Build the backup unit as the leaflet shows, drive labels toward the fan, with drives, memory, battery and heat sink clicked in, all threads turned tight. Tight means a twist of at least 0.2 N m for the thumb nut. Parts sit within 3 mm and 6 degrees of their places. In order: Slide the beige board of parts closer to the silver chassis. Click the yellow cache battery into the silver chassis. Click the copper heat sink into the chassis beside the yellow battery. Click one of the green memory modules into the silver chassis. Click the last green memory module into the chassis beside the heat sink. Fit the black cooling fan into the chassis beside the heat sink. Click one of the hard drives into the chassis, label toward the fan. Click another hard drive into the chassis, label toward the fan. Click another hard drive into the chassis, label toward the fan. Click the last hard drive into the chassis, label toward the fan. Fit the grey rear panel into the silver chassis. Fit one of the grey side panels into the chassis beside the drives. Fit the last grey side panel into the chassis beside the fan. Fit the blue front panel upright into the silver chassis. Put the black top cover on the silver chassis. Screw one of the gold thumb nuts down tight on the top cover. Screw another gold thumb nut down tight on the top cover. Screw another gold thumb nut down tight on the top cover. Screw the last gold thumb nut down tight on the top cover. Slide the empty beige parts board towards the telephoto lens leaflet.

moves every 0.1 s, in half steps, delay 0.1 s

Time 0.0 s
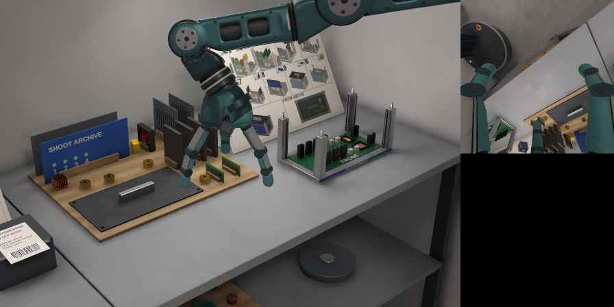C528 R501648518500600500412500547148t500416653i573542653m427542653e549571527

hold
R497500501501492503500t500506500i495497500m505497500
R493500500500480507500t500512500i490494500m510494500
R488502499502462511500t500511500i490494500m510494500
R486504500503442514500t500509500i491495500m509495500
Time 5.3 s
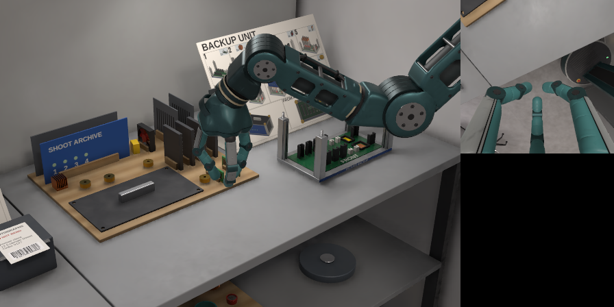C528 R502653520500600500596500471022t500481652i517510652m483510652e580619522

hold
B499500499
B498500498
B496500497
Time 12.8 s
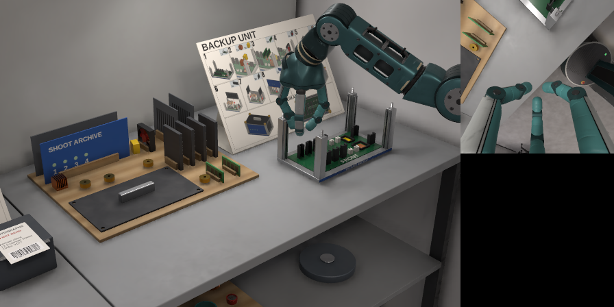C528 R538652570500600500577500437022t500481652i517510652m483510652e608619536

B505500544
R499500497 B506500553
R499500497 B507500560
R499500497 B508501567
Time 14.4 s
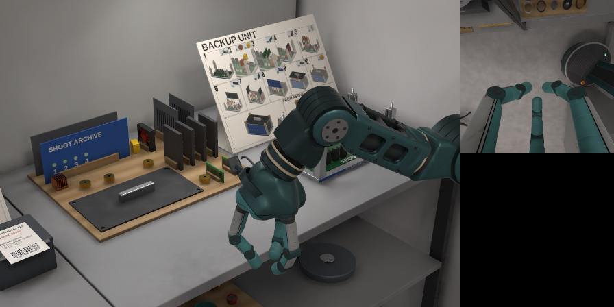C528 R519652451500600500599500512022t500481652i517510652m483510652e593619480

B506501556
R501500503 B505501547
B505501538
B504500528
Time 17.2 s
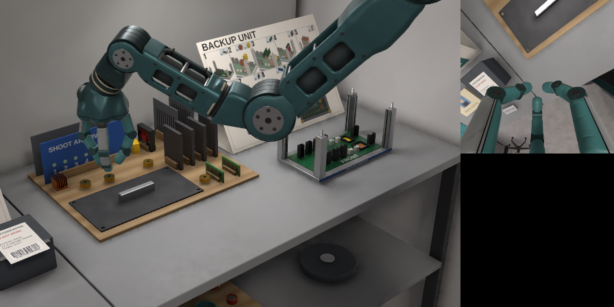C528 R444653534500600500591500458022t500481652i517510652m483510652e521619518

hold
hold
hold
R498490511500502500500
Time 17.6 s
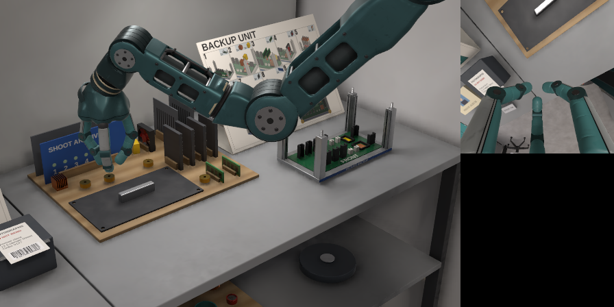C528 R445652533500600500591500458022t500481652i517510652m483510652e521619518

R500474522501504503500
R497460544503506507500
R495456567504510508500
R492452589505514511500
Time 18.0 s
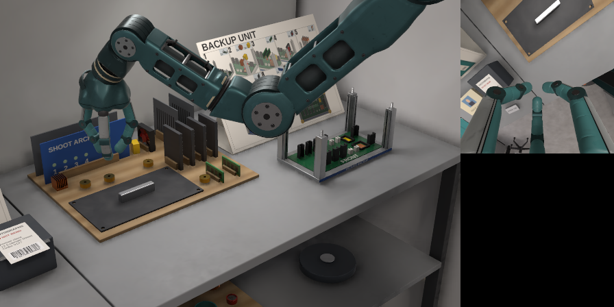C528 R444646541497600502589504454022t500481652i517510652m483510652e520617521

R491452601506516512500
R491454605507516515500
R491458605505518513500
R491460605505518513500
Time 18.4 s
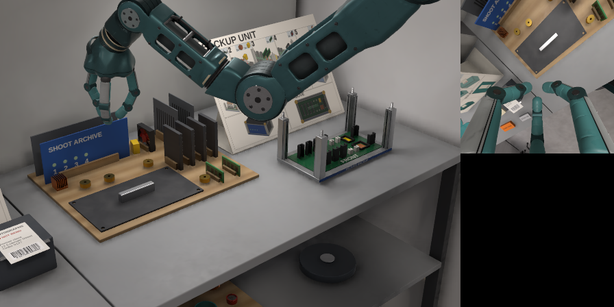C528 R442637560489599506583512446022t500481652i517510652m483510652e518614528

R491460605505518513500
R491462608506518516500
R490464610506518516500
R491468608504516515500
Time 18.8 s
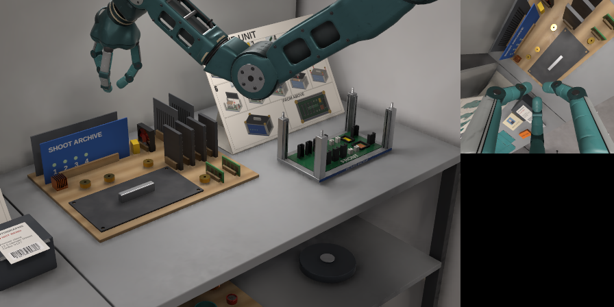C528 R440629582480597511574522436022t500481652i517510652m483510652e517609538

R491470608504514515500
R490472610506514516500
R490476610505514518500
R490480607503514517500
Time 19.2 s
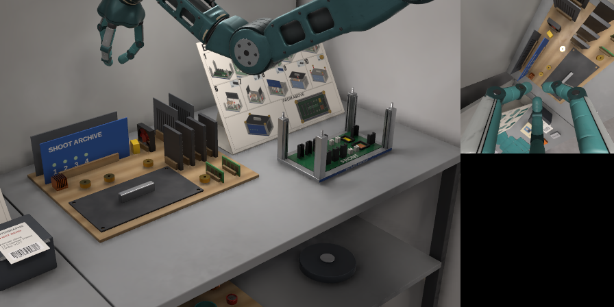C528 R437623604472595516564531430022t500481652i517510652m483510652e516601548

R490488602504512515500
R491498586505510513500
R494510569504508512500
R495518543
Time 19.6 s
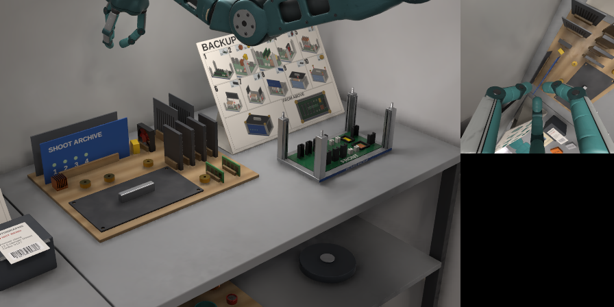C528 R435622624464591520555538426022t500481652i517510652m483510652e516590558

R497520522502502504500
R500514507
hold
hold
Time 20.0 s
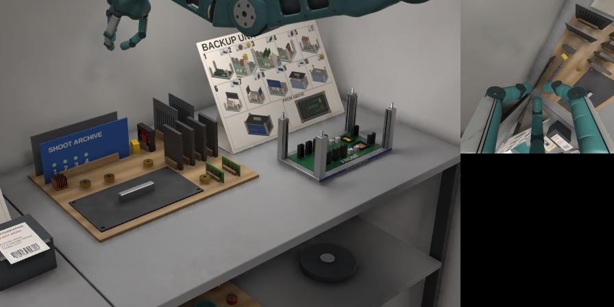C528 R435625628462590521553540425022t500481652i517510652m483510652e516587561

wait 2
R498500499
hold
R497498498
R498498499
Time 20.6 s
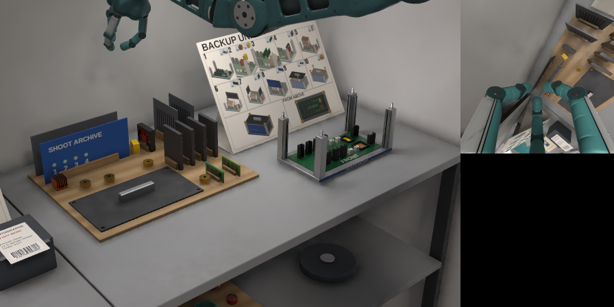C528 R434625628462590521553540425022t500481652i517510652m483510652e516587561

hold
hold
R500502500
R500508500e500504500
R500516500e500516500
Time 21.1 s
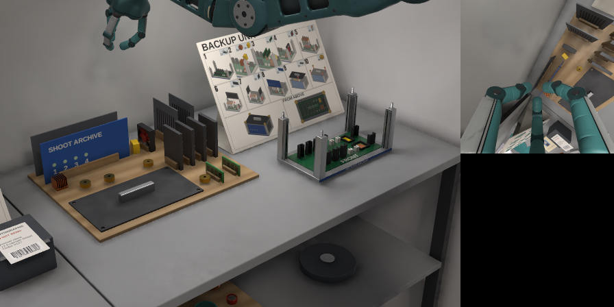C528 R434625628462590521553540425022t500481652i517510652m483510652e516587561

R500530500e500530500
R500542500e500540500
R500552500e500544500
R500550500e500544500
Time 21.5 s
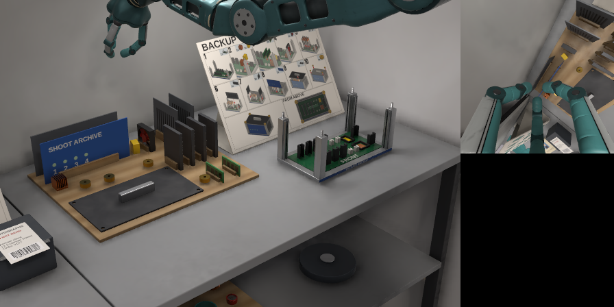C528 R434630628462590521553540425022t500481652i517510652m483510652e516592561

R500546500e500542500
R500540500e500540500
R500538500e500538500
R500538500e500538500
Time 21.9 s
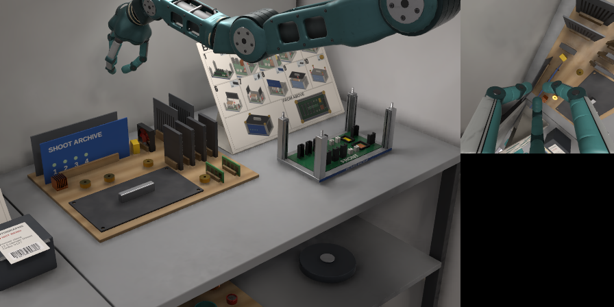C528 R434641628462590521553540425022t500481652i517510652m483510652e516603561

R500536500e500538500
R500538500e500538500
R500538500e500538500
R500536500e499538502
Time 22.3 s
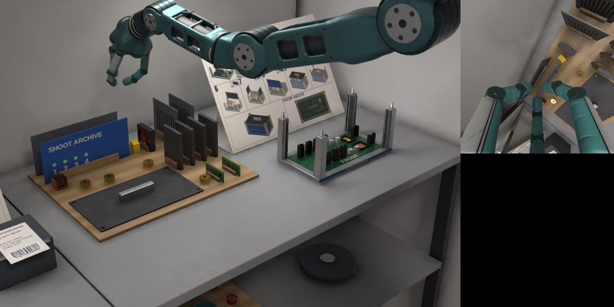C528 R434648628462590521553540425022t500481652i517510652m483510652e516608561

R500538500e500540500
R500540500e500540500
R500542500e500540500
R500538500e500540500
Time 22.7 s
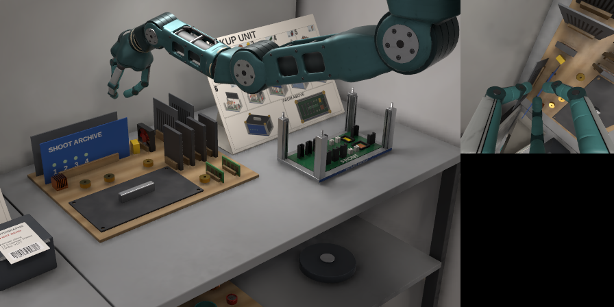C528 R434656628462590521553540425022t500481652i517510652m483510652e516616561

R500538500e500540500
R500538500e500540500
R500536500e500540500
R500528500e499540502
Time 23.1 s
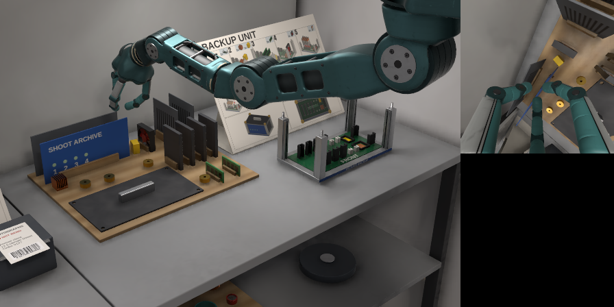C528 R434664628462590521553540425022t500481652i517510652m483510652e516625561

R500518500e499528502
hold
hold
hold
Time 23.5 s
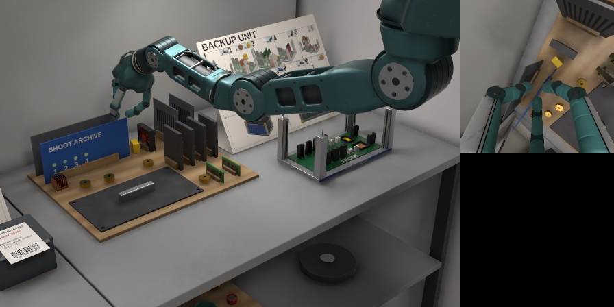C528 R434668628462590521553540425022t500481652i517510652m483510652e516630561

hold
hold
R502514497
R503526495
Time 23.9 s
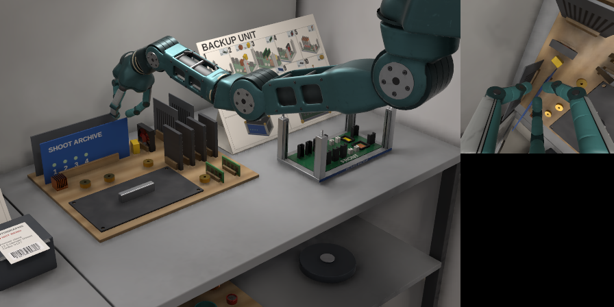C528 R434668628462590521553540425022t500481652i517510652m483510652e516630561

R503538495
R502540497499500502500
R501538498
R501528498
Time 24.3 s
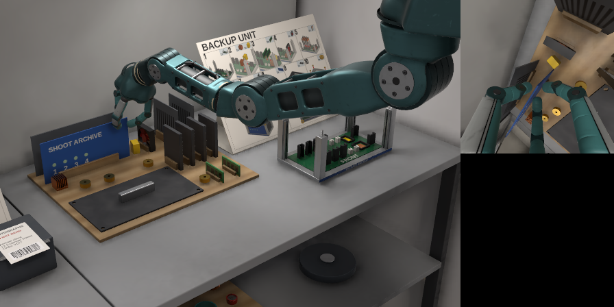C528 R435676627462590521553540425022t500481652i517510652m483510652e517633560

R505514493
R509504487
R518500478
R522500471
